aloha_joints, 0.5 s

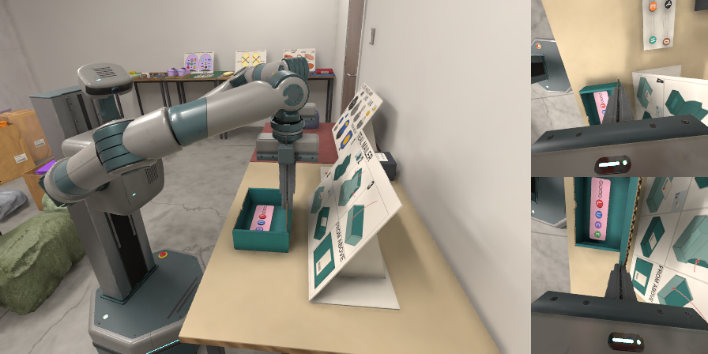R joints 119 17 -105 49 -65 103 -70, 740 -191 995, 0 0 -100, 98 20 0, 2. L joints 121 13 -101 62 -62 100 -29, 684 77 995, 0 0 -100, 98 21 0, 2. Torso joints 455. Base. Camera 893 -749 1367, -31 83 -46, 94 33 -4
[2.103, 0.223, -1.771, 1.076, -1.084, 1.751, -0.513, 0.01, 2.074, 0.293, -1.836, 0.850, -1.138, 1.802, -1.224, 0.01, 0.455, 0.000, 0.000, 0.000]

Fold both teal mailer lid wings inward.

[2.157, 0.224, -1.855, 1.143, -1.002, 1.689, 0.077, 0.00, 2.117, 0.326, -1.900, 0.961, -1.075, 1.760, -0.610, 0.00, 0.456, 0.000, 0.000, 0.000]
